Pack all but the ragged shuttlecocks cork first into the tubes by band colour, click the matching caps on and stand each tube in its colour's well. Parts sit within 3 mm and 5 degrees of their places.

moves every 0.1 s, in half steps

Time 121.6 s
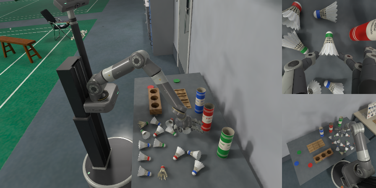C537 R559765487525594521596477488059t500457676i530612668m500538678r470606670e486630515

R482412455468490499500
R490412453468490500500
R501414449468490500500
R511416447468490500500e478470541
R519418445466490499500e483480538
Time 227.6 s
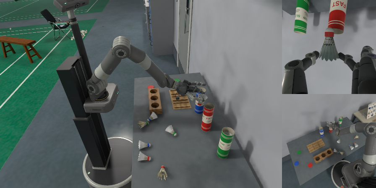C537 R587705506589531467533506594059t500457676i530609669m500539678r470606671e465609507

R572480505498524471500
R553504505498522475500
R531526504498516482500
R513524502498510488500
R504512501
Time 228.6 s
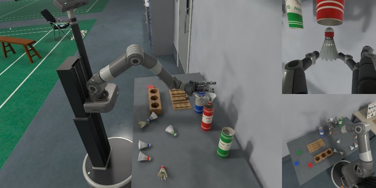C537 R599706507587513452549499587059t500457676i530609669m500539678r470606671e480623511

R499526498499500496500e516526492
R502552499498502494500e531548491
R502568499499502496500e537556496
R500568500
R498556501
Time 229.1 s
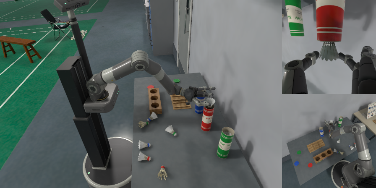C537 R599719507586510451550498587059t500457676i530609669m500539678r470606671e487634510

R500540500
R500524500
R498512501
hold
R500502500
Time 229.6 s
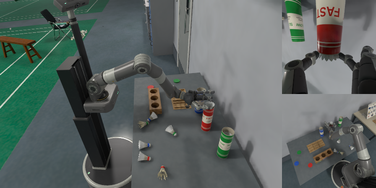C537 R599725507586510451550498587059t500457676i530609669m500539678r470606671e490639511

hold
hold
Rt500503500i500503498m500496500
Rt500501500i500501499m500499500
R500498500t500499500i500501500m500501500
Rt500498500i500499501m500502500
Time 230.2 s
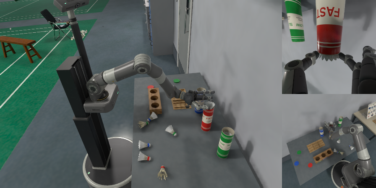C537 R599725507586510451550498587060t500456676i530610669m500540678r470606671e490639511

Rt500496500m500503500
Rt500495500m500504500
Rt500488500i500507495m500512500r500509494
Rt500488500i500509493m500514500r500513491
Ri500512490r500514490
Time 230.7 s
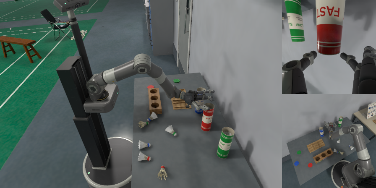C537 R599725507586510451550498587081t500447676i530615666m500550678r470612666e490639511

Ri500509492r500510492
Ri500509492r500507494
Rr500505496
hold
Ri500503497
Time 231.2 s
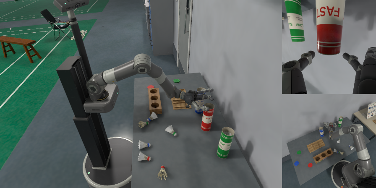C537 R599725507586510451550498587091t500442676i530620661m500556678r470625657e490639511

Ri500503497
R500498500
R500492500501500497500i500503497
R498474501507508495500
R493458498513518495500i500503497e489478504
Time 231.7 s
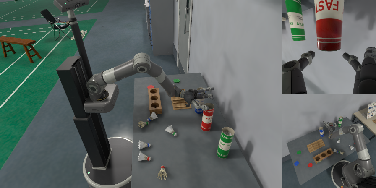C537 R599721507585510447553494584091t500442676i530617663m500556678r470625657e489637511

R468462494519524493500i500503497e485472501
R442478484523526492500e484470501
R428494483523528492500i500505496e486476503
R426504481523530492500
R428510481520530491500i500505496
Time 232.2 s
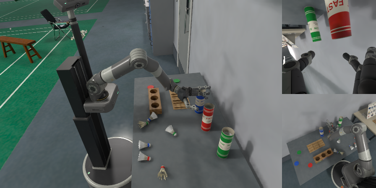C537 R582718502570517431571473565091t500442676i530620661m500556678r470625657e485630511

R427512479520530491500i500505496
R427514479523530492500i500504496e491484503
R428516481523530492500e489484500
R427518479521530493500i500504496e488484502
R428518481521530493500e486482503
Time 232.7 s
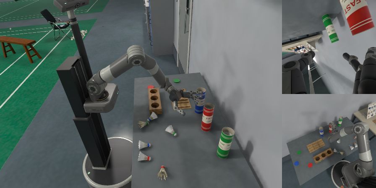C537 R561723496552528420582456538091t500442676i530621661m500556678r470625657e482625512

R428518481523530492500e485482501
R429518478523530492500e484480497
R429520478521528493500e483480493
R429522478523528492500e480480492
R429522478523530492500e479480488
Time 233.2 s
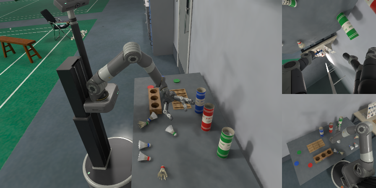C537 R541728491534543416583444505091t500442676i530621660m500556678r470625657e477619511

R429522478523530492500i500505496e478482485
R429522478523530492500e476480481
R429522478523528492500i500503497e473480478
R429524478523528492500e471480476
R429524478523528494500e468482475
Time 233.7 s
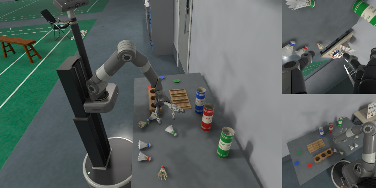C537 R521735485516558420575441471091t500442676i530625657m500556678r470625657e469613505

R431524479523528494500e465480472
R429526478523528492500e463482473
R431526478523528492500e460482471
R431526478523528492500e460482470
R431526478523528492500e457484468
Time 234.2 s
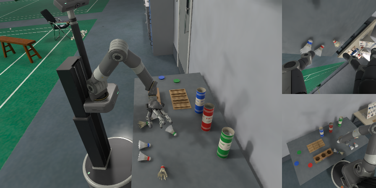C537 R501743479501574432559445441091t500442676i530625657m500556678r470625657e459608498

R431528479523528492500e457486466
R431528479523528492500
R431530478523526492500
R433534477523526492500
R433536479523528492500
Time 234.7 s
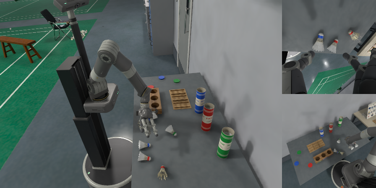C537 R482752473492586450536456418091t500442676i530625656m500556678r470625657e447605489

R436540480525528491500e455504456
R443544482523526492500e459512449
R464546487519522493500
R485542495515516495500
R495528498509510497500
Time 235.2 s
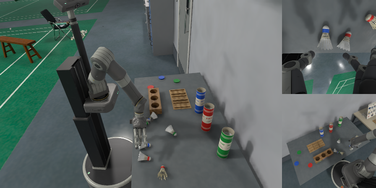C537 R472764470489594468515470406091t500442676i530625657m500556678r470625657e440609477

R497512499
hold
R502500499500500500500
hold
R500500500
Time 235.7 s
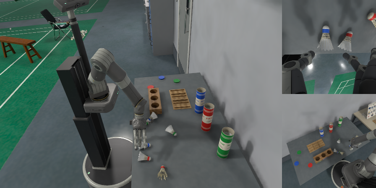C537 R472765470489595469514471405091t500442676i530625656m500556678r470625657e440610475

R499504503t500503500m500496500
R500528500t500511500m500488500
R500552500m500488500
R500556500502500499500t500511500m500488500e527548463
R500542500t500511500m500488500e517540469
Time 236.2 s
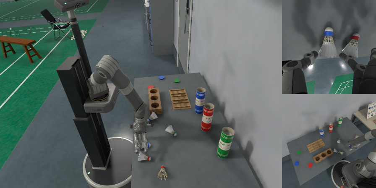C537 R472775470489595470514472405067t500453676i530625656m500543678r470625657e445618470

R498522501t500511500m500488500
Rt500507500m500498500
Rt500501499i500498502m500495499r500498502
R500500500t500503499i500493506m500494499r500493506
Rt500503499i500493506m500491498r500493506
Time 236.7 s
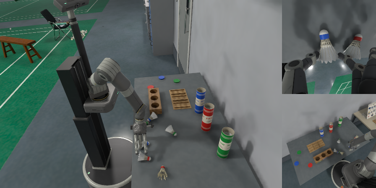C537 R472777470489595470514472405056t500458676i530621660m500537678r470621660e447621468

Rt500504499i500492506m500493499r500492506
Ri500492506r500492506
Ri500492506r500492506
Ri500492505r500492505
Ri500494504
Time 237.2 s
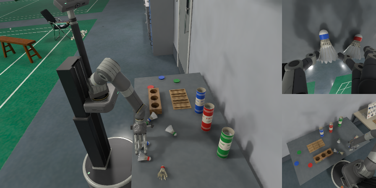C537 R472777470489595470514472405055t500459676i530609669m500537678r470609669e447621468

R500494500i500495503r500496502
R501466502498496501500
R506436506495492504500i500498501r500498501
R531426521488486508500e504450560
R556430538482480515500e533468565
